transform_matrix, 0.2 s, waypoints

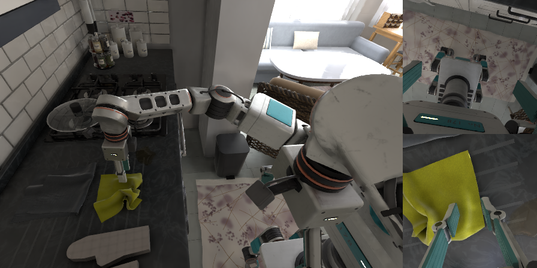R 780 -325 940, 9 1 -100, -6 -100 -1, 40. L 419 -13 1151, 0 0 -100, 0 -100 0, 144. Camera 601 115 1529, -14 -71 -69, -99 14 6
right matrix: 0.994 -0.063 0.087 0.780 -0.063 -0.998 0.005 -0.325 0.086 -0.010 -0.996 0.940; gripper: 0.040
left matrix: 1.000 0.002 0.001 0.419 0.002 -1.000 -0.002 -0.013 0.001 0.002 -1.000 1.151; gripper: 0.144

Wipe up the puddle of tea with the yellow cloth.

right matrix: 0.994 -0.062 0.086 0.780 -0.063 -0.998 0.004 -0.325 0.086 -0.010 -0.996 0.940
